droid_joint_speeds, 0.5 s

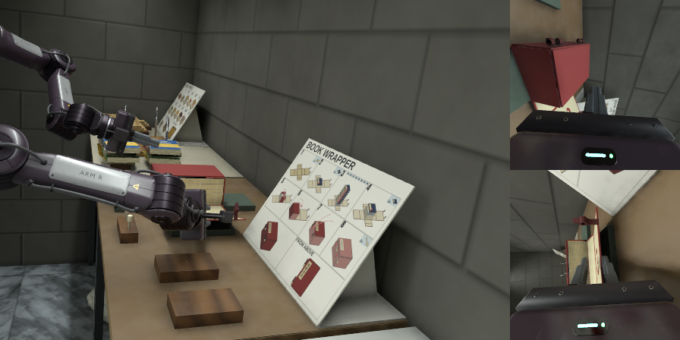R joints 36 31 -23 49 -59 19 -91, 662 -197 65, 51 80 -33, 0 -38 -93, 25. L joints 69 39 -116 113 57 -62 -36, 572 70 184, 96 -10 -26, 25 -3 97, 0. Torso joints 741. Base. Camera 364 -1248 457, 35 90 -24, 93 -34 11

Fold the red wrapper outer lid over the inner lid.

[0.00, 0.00, 0.00, -0.01, 0.00, 0.00, 0.00, 1.00, 0.00, 0.00, 0.00, 0.00, 0.00, 0.00, 0.00, 1.00, 0.000, 0.000, 0.000, 0.000]
